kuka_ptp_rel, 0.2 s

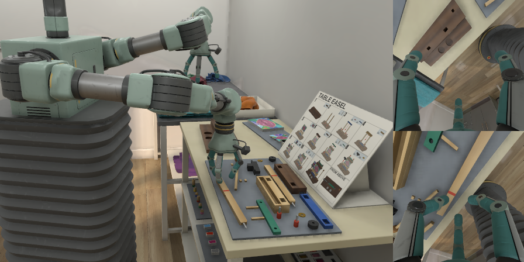R joints 89 8 -106 79 -114 88 27, 530 2 83, 0 0 -100, -95 -31 0, 43, tips 0 -29 147, 25 15 146, -25 14 146. L joints 105 -8 82 102 -66 -119 35, 400 470 313, 0 0 -100, 0 -100 0, 142, tips 0 82 147, 71 -41 147, -71 -41 147. Torso joints 391. Base. Camera 558 -968 571, -11 94 -33, 99 12 2

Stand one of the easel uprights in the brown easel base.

R: PTP_REL {A1 0.12, A2 0.82, A3 -0.12, A4 -1.22, A5 0.55, A6 -0.09, A7 -2.09}
R: GRIP(43.1)
